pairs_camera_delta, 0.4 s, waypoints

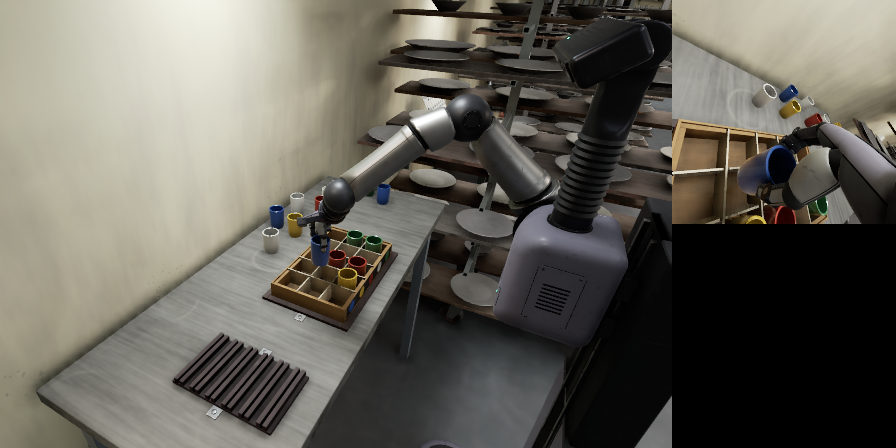R -41 46 1000, -4 86 51, -32 -49 81, 42, tips 12 12 104, 21 66 105, 5 66 105, -8 36 47. Base. Camera 696, 4 -86 -50

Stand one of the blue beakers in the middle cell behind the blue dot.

position x=-12 y=+33 z=-38 rotation rx=-0.1 ry=+0.5 rz=+0.3 grip=-15 thumb thumb_x=+1 thumb_y=+11 thumb_z=-1 index index_x=-1 index_y=-6 index_z=-1 middle middle_x=+0 middle_y=-6 middle_z=-1 ring ring_x=+0 ring_y=+0 ring_z=+0 | base forward=+0 left=+0 turn_left=+0.0
